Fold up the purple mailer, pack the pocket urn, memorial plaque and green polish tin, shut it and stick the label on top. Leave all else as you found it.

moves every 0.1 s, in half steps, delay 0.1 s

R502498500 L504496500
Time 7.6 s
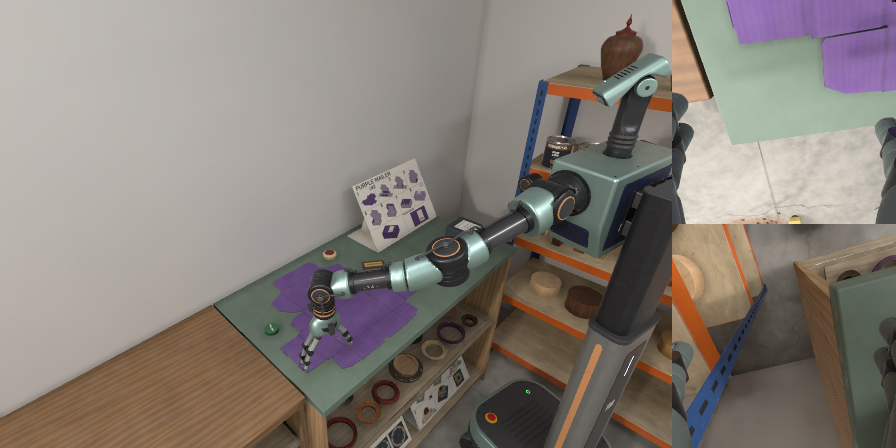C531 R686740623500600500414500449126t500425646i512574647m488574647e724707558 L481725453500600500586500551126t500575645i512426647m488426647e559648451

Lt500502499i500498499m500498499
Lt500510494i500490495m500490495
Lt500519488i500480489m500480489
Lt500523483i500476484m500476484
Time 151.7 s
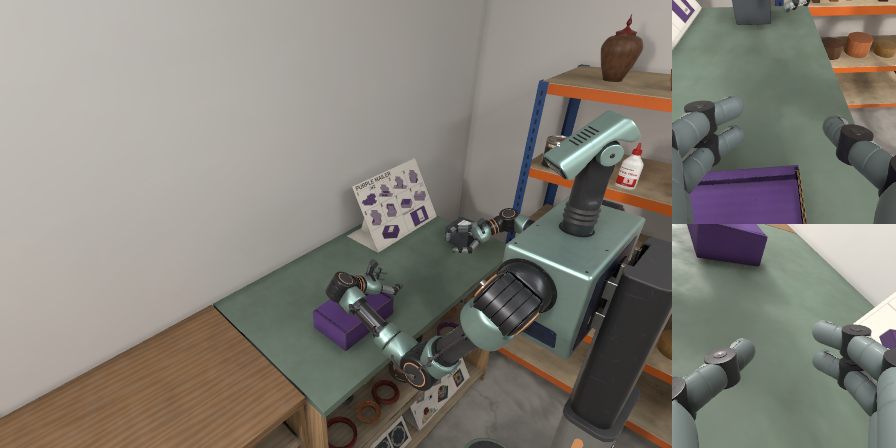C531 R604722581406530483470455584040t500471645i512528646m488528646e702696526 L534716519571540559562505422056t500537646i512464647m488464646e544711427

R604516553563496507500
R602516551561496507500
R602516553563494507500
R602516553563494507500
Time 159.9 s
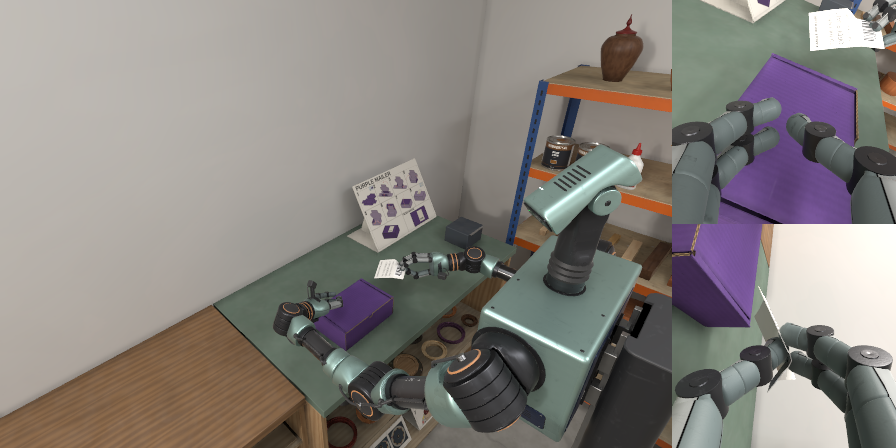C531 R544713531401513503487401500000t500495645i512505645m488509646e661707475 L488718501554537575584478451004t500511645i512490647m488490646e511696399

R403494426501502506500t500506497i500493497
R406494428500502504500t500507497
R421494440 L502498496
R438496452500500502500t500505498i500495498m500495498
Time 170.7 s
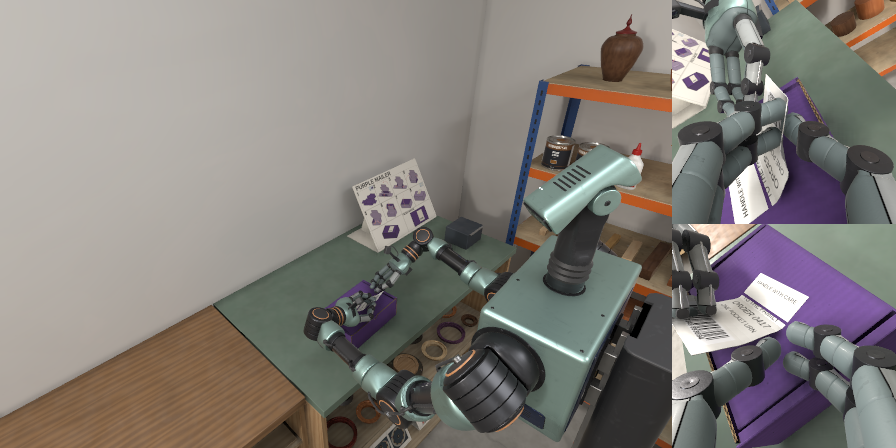C531 R523727523427555458473533590002t500489645i512510647m488507645e616705486 L515722499569530566545555429000t500506645i512494647m488492646e526704399

Rm500508503
hold
Rm500509503
L500496498
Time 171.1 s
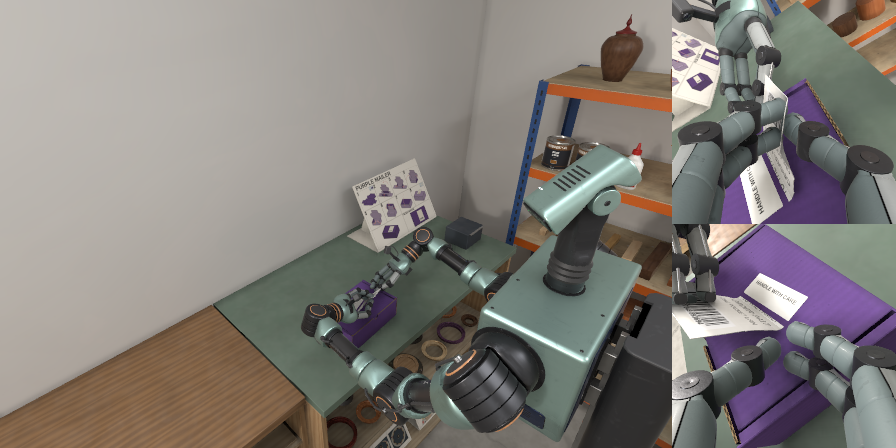C531 R523727523427555458473533590002t500489645i512510647m488507646e616705486 L514720500569530566545554429000t500507645i512494647m488492646e525703400

Rm500510503 L500494498
Rm500511503 L498486500
L496478500
Rm500512503 L494474501
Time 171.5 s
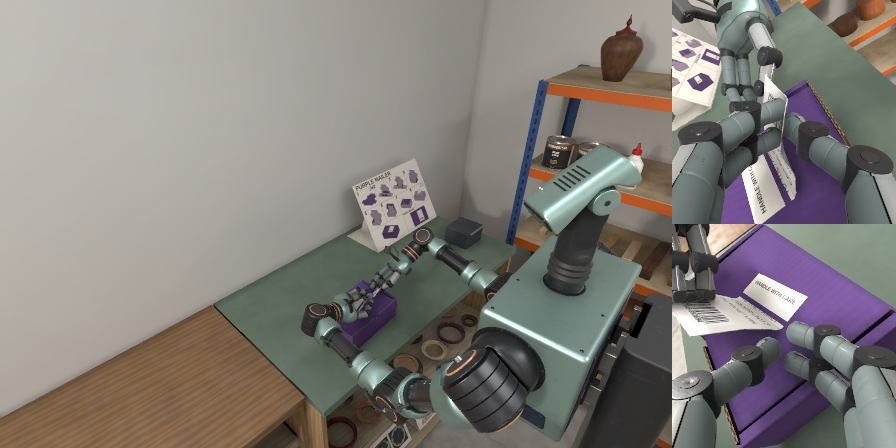C531 R523727522427555458473533590002t500489645i512510647m488507646e616705486 L514719500569530566545555429000t500507645i512494647m488493646e525703400

Rm500513504 L492472501
Rm500514504 L488474503
Rm500514504 L485474510
Rm500514504 L489470509
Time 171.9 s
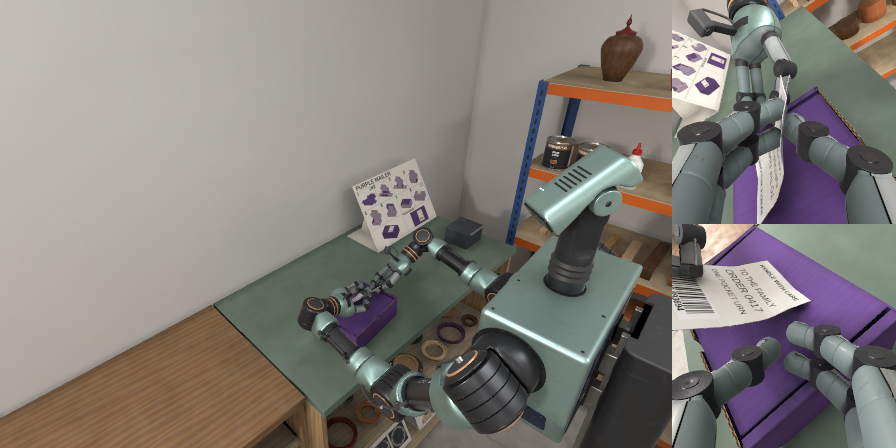C531 R523727522427554458473533590003t500489645i512510647m488507646e616705486 L512713501569530566545555429000t500506645i512494647m488493646e523701401

Rm500515504 L494464505502500498500
L491476507511498495500
Rm500516504 L481494514523498491500
Rm500516504 L476504517527496489500
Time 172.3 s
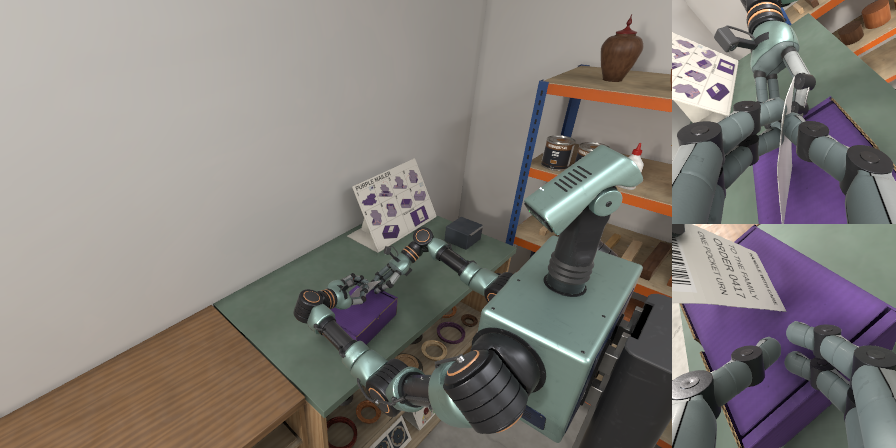C531 R523726522427554458473534590003t500489645i512510647m488508646e616705486 L510707503569526568546556431000t500506645i512494647m488493646e521699403

Rm500516504 L476504517527494489500
Rm500517504 L487504509
L496500504506498499500
Rm500518505
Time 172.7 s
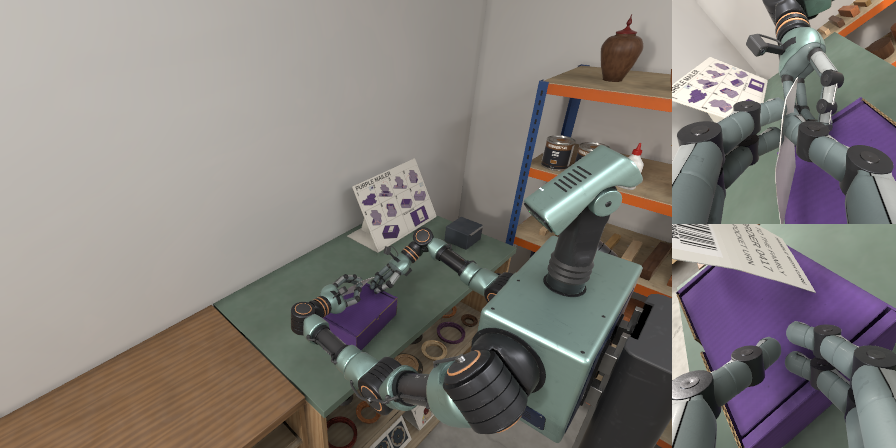C531 R523726522427554458473534590003t500489645i512510647m488508646e616705486 L505708506568509572552564443000t500506645i512494647m488493646e517697403

hold
Rm500518505
Rm500519505
hold
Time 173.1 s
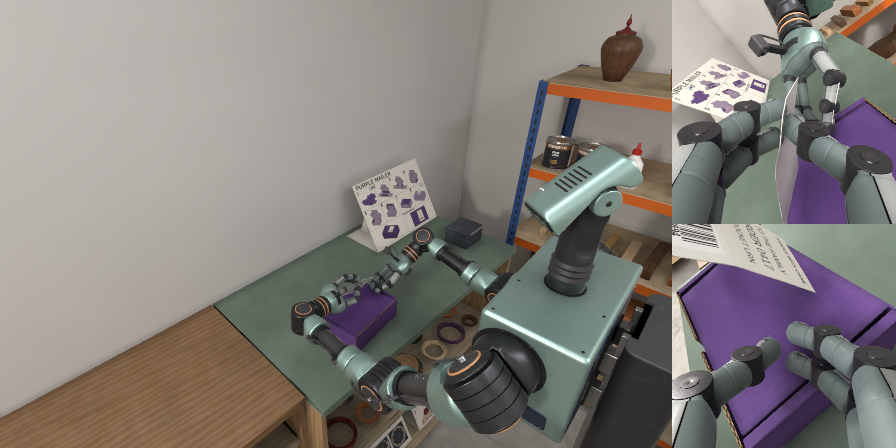C531 R523726522427554458473534590003t500489645i512510647m488509646e616705486 L505707506568509573552564444000t500506645i512494647m488493646e517697403

L502502502
Rm500519505
Rm500520505
hold
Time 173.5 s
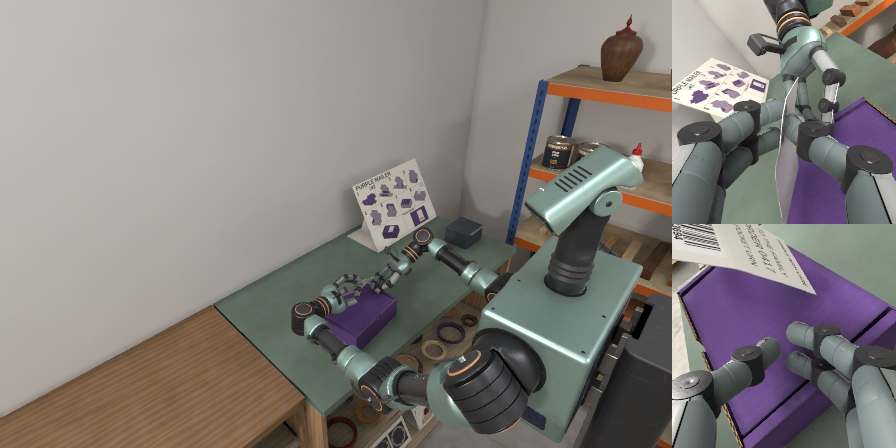C531 R523726522427554458473534590003t500489645i512510647m488509646e616705486 L505708506568509573552564444000t500506645i512494647m488493646e517697403

hold
R505492506m500520505 L491500511
R505476508500500500500m500521505 L484504522
R500468516501492508500m500515503 L486508520
R490470521502484516500m500499499 L495512509
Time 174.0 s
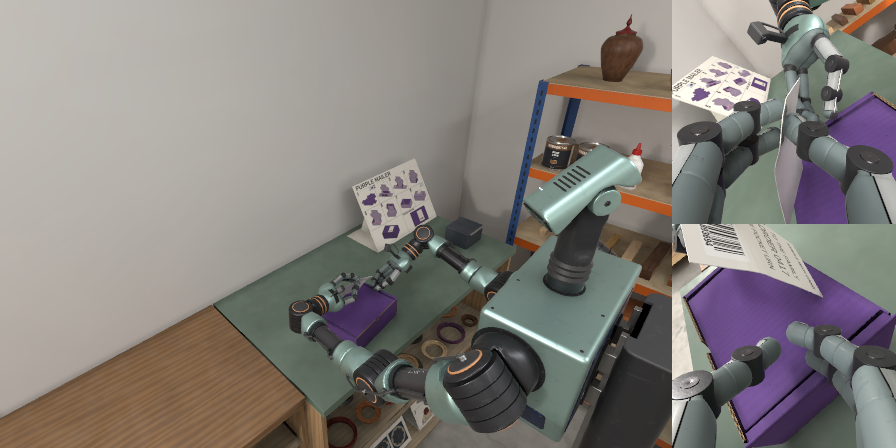C531 R523724523427554457472534590012t500489645i512510647m488526651e616704487 L503709510568509573552564443000t500506645i512494647m488493646e514694405

R479478524502480520500m500486497 L509514489500500500500
R464486524502480520500m500484496 L521518476
R459490514502480520500m500487497 L527526471
R462494502502480520500 L525528473
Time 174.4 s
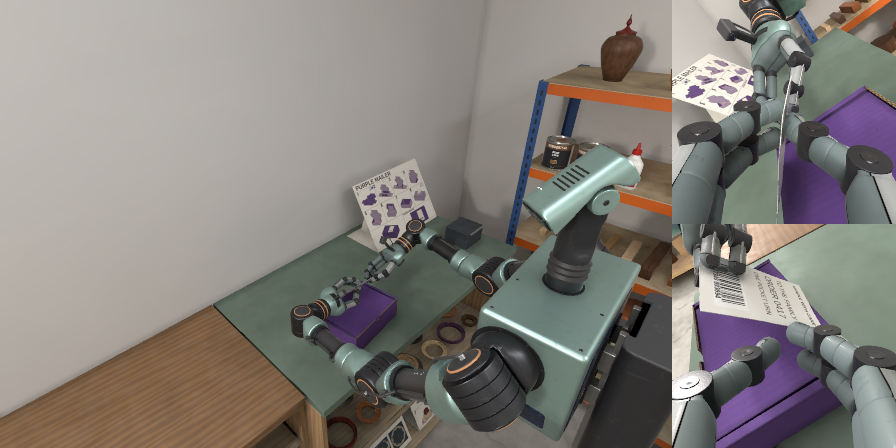C531 R517720529427544447455528585006t500489645i512510647m488515648e608695494 L505713507568509573552564443000t500506645i512494647m488493646e515695404

R466498486502486514500 L522530478498504502500
R467500471503492508500 L518530482496508502500
R468506461 L513528487494510505500
R472510461 L509524489493512507500
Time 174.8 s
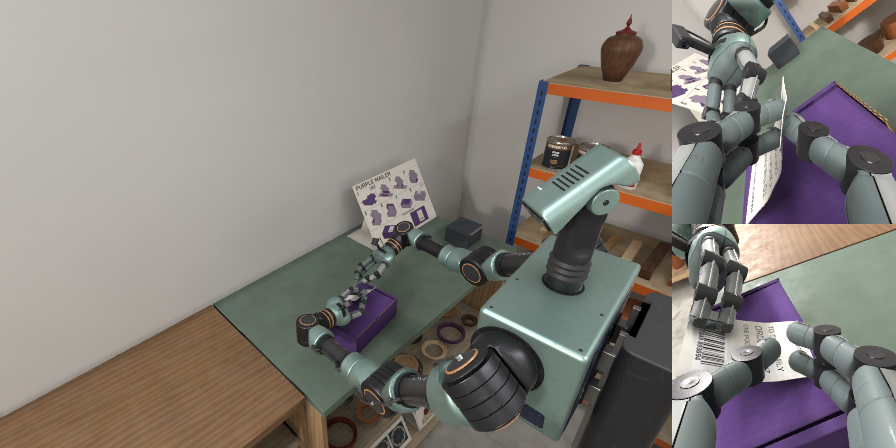C531 R509719525429538441445522580004t500489645i512510647m488511647e598687496 L510720504571511570549564440000t500506645i512494647m488493646e518699401

R485508473500500500500 L505512493
hold
hold
hold
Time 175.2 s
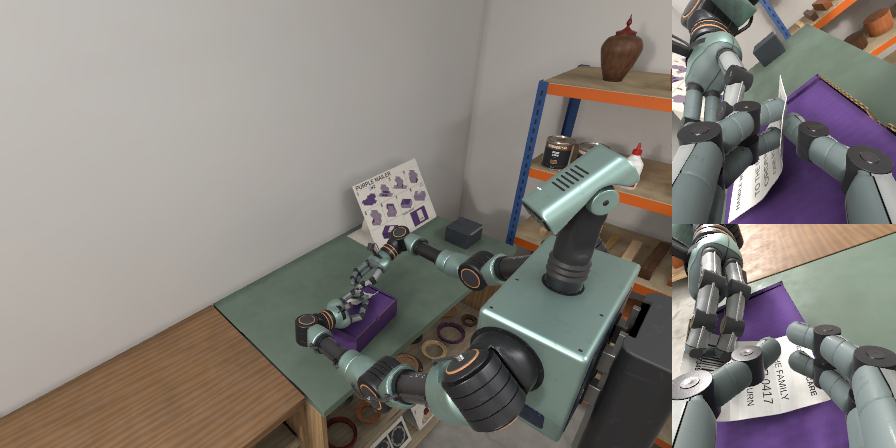C531 R506721521429538440445522580004t500489645i512510647m488510647e597689493 L510723503573515566545563437000t500506645i512494647m488493646e517697403

hold
hold
L501496494
hold
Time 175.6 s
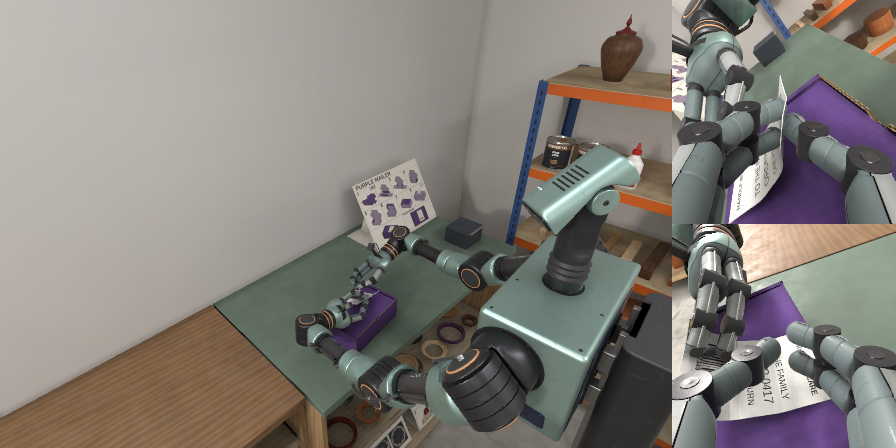C531 R506721521429538440445522580004t500489645i512510647m488510647e597689493 L510723503573515566545563437000t500506645i512494647m488493646e517697403

hold
hold
R497502490 L506498497498496500500
R492506483 L510498499500490500500
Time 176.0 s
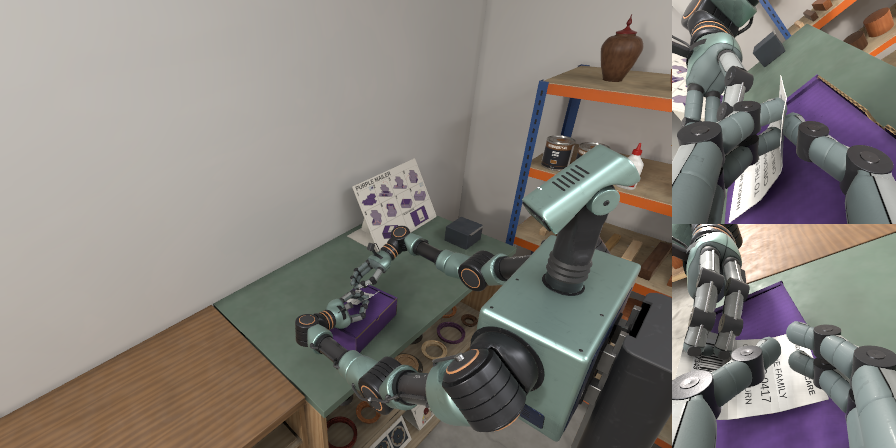C531 R506721521429538441445522580004t500489645i512510647m488510647e597689493 L510723502573515567545563437000t500506645i512494647m488493646e517697403

R492510481 L514498498500488500500
R494512483 L514496498500490500500
R497516486 L508496499500494500500
R499518492
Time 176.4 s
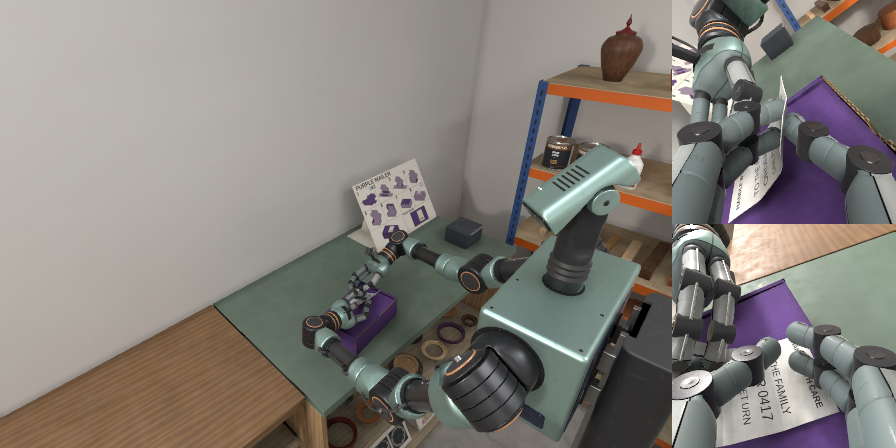C531 R504724518429538440445522580004t500489645i512510647m488510647e596690491 L513722503568516572549563440000t500506645i512494647m488493646e523703399

R502518496
R502516498
hold
Rm500504501
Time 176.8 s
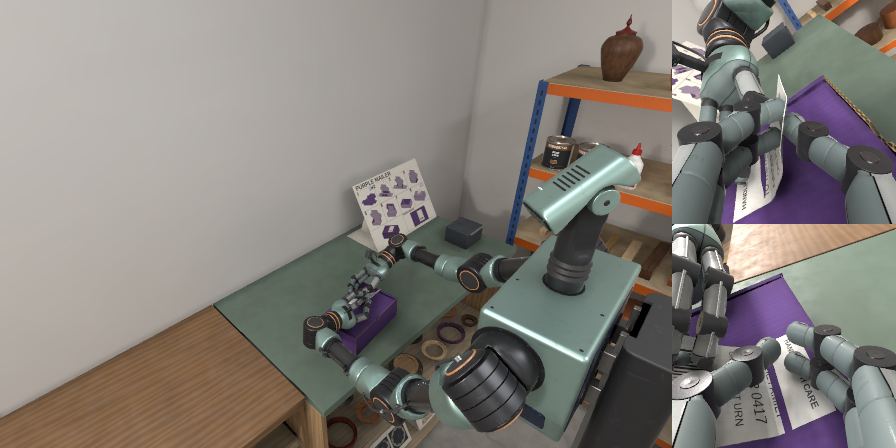C531 R504727518429537441444521580002t500489645i512510647m488507645e595690492 L513722503567516572550563440000t500506645i512494647m488493646e523703399

R506512495
Rm500505502
Rm500506503 Lt500494498i500506498m500505498
Rm500507503 Lt500498499i500502499m500502499
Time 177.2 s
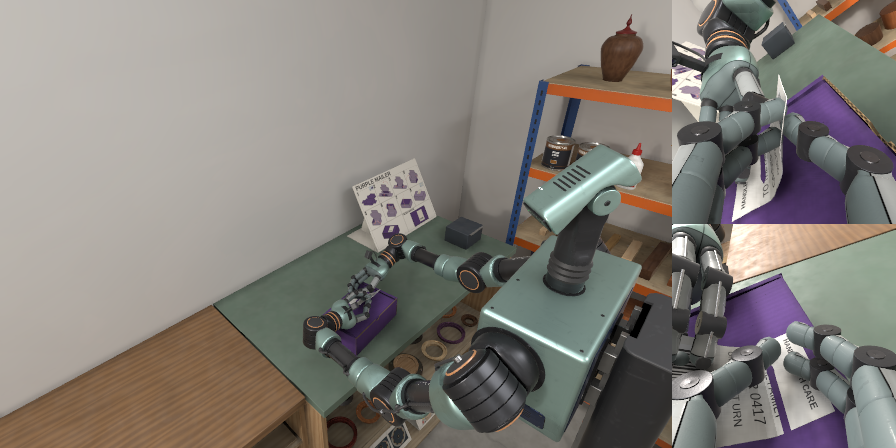C531 R504727518429537441444521580002t500489645i512510647m488507645e595689492 L513722503567516572550563440000t500506645i512494647m488492646e523703399

Rm500508503 Lt500501500i500499500m500499500
L502498498t500502500i500498500m500498500
Rm500509503 Lt500503500i500496500m500497500
Lt500505500i500495500m500496500
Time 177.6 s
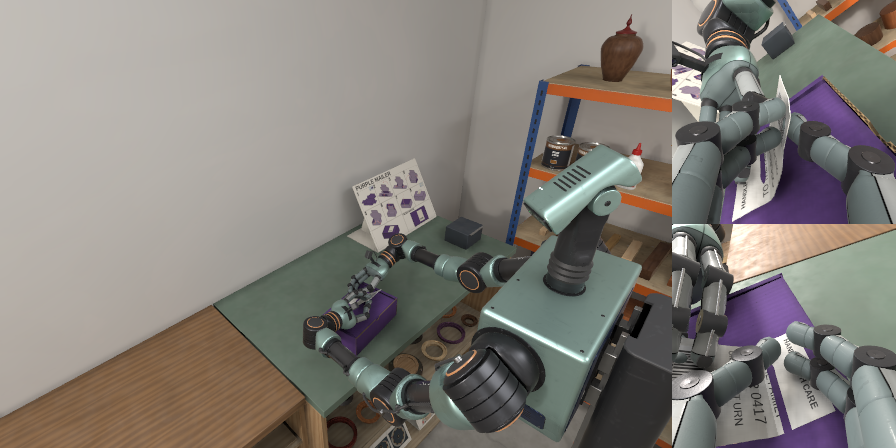C531 R504727518429537441444521580002t500489645i512510647m488507645e595689492 L513723503567516572550563440000t500508646i512493647m488491646e523703399

Rm500510504 Lt500509500i500492500m500493500
Lt500510500m500495500
Rm500511504 Lt500509499
Rm500512504
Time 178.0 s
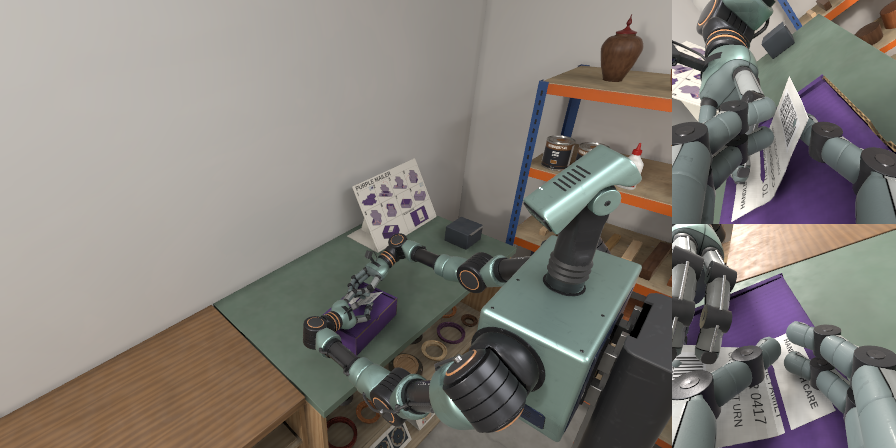C531 R504727518429537441444521580002t500489645i512510647m488507645e595689492 L513723503567516572550563440014t500516646i512485647m488485646e523703399

hold
Rm500513505
Rm500514505 Lt500501501
L503498494
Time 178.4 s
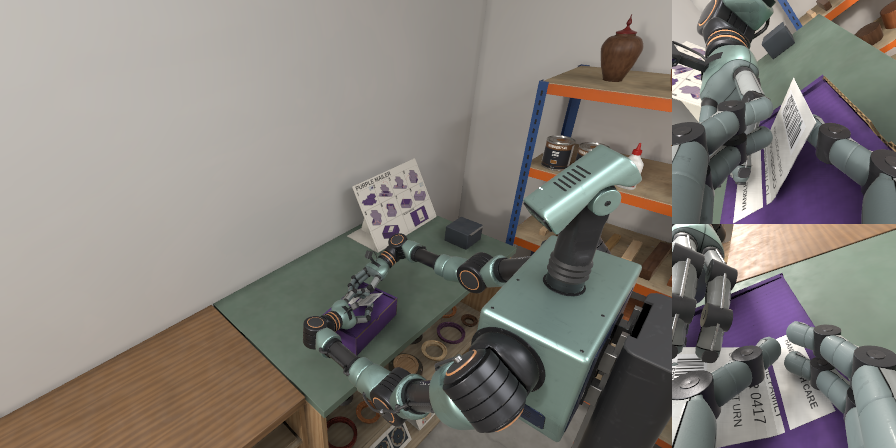C531 R504726518429537440444521580003t500489645i512510647m488507646e595689492 L513723503567516572550563440018t500519644i512484647m488484647e523703399

Rm500514505 L505498491t500500501
Rm500515504 L507498491500500500500t500500501
L507496491t500500501
Rm500516505 L509496489
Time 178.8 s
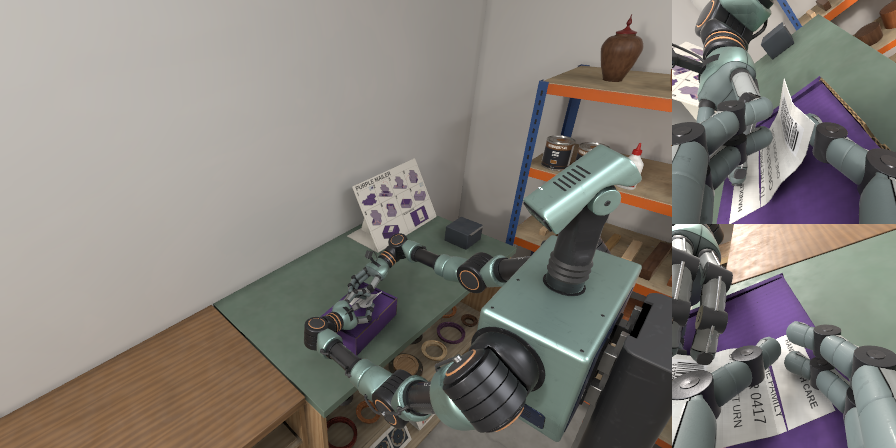C531 R504726518429537440444521580003t500489645i512510647m488508646e595689492 L514722502567516572550563440017t500519646i512484647m488484647e524704399

Rm500516505 L507500489t500498500
L503500494
Rm500515504
Rm500516504 L498500500
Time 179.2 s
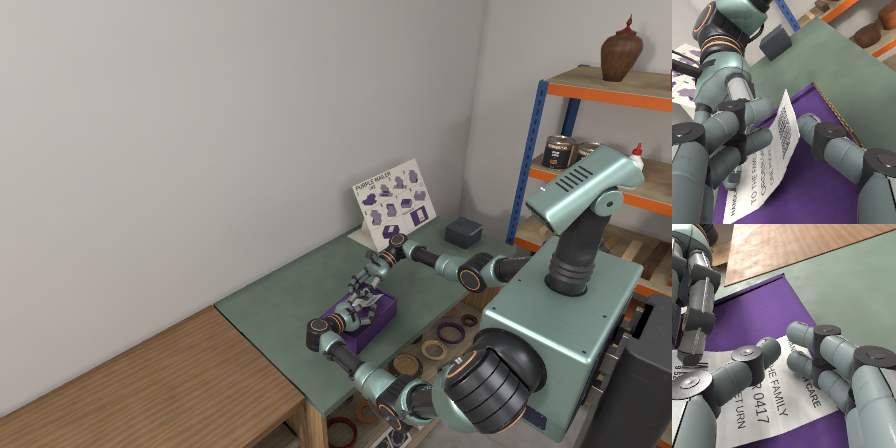C531 R504726518429537440444521580003t500489645i512510647m488509646e595689492 L515722500567516572550563440016t500517646i512484647m488484647e526706397

hold
hold
L502500496
Rm500517505 L503500494
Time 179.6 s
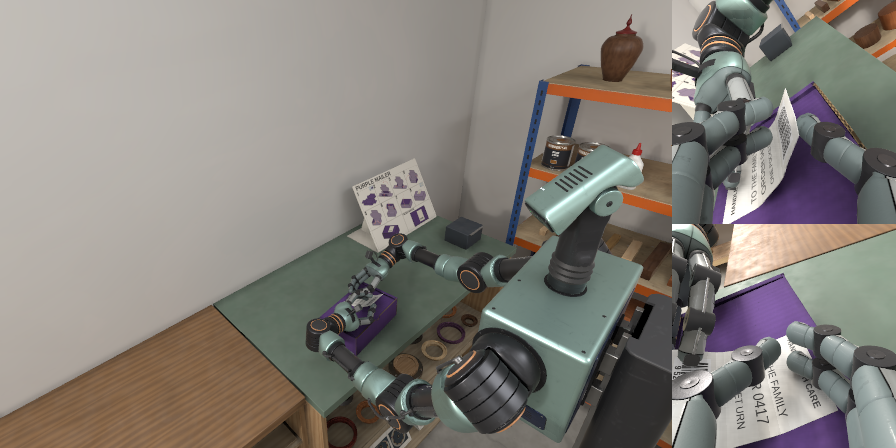C531 R504726518429537440444521580003t500489645i512510647m488509646e595689492 L515722500567516572550563440016t500517646i512484647m488484647e526705397

L507500487
L508500483
L505498475
R502514498m500517505 L501496468
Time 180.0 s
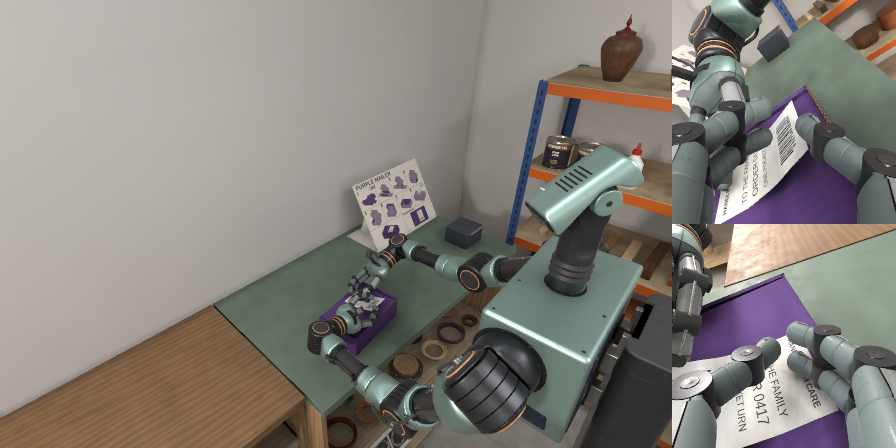C531 R504726518429537440444521580004t500489645i512510647m488509646e595689492 L516722497567516572550563440016t500517646i512484647m488484647e528707395

Rm500518505 L490492461
L479488456
L480490468
L493496487
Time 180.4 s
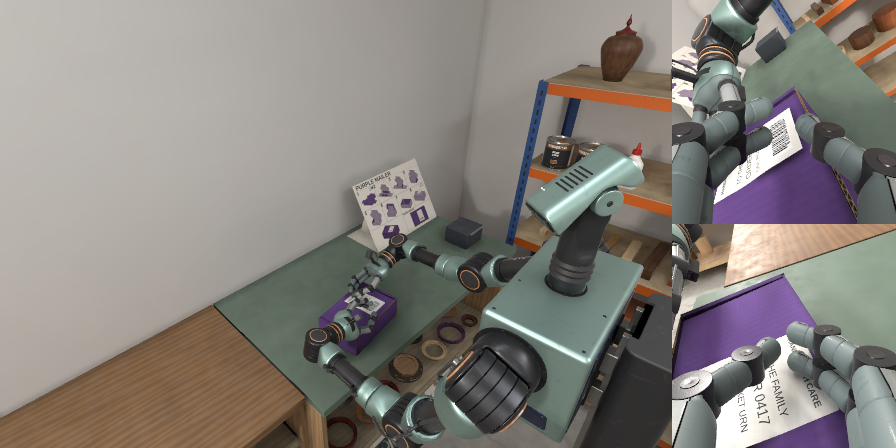C531 R504726518429537440444521580004t500489645i512510647m488510646e595689492 L514720489567516572550563440016t500517646i512484647m488484647e529711389

hold
L500500502
Lt500498500i500503500m500501500
L488500501487490489500t500494500i500506500m500505500
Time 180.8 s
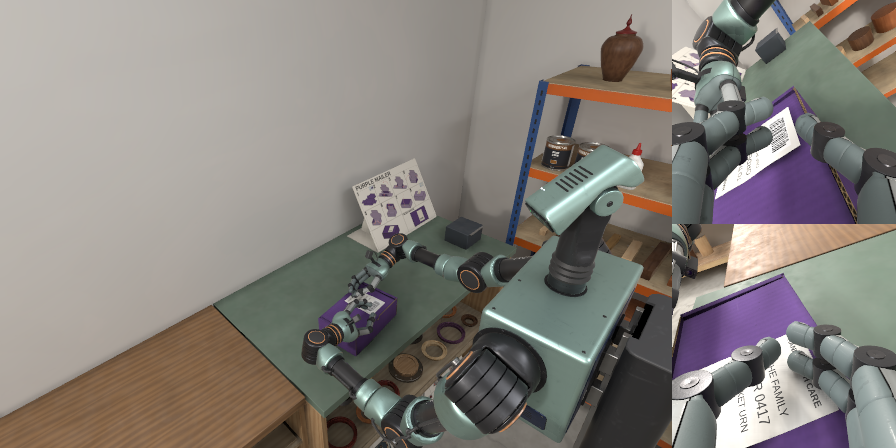C531 R504726518429537440444521580004t500489645i512510647m488510646e595689492 L513720488567516572550563440015t500517646i512484647m488484647e528711388

Rm500518505 L472498503467474475500
R504500500506498501500 L464498504454466467500t500498499i500502499m500501500
R509484505519492508500m500519505 L462498506452464465500t500499500i500501500m500502500
R511482511530486517500 L462498506452464465500
